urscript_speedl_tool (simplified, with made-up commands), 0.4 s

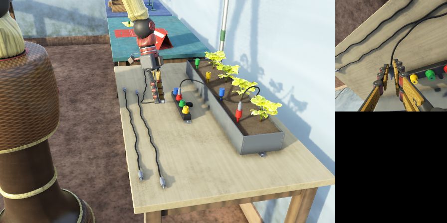R -31 561 1076, 19 94 -28, 30 21 93, 12. Base. Camera 670, 1 50 87, 100 -2 0

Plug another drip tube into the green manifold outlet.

speedl(in_tool([-0.008, 0.037, -0.037, 0.16, -0.30, -1.14]), a=5)
rq_move(255)
set_base([0.000, 0.000, 0.000])
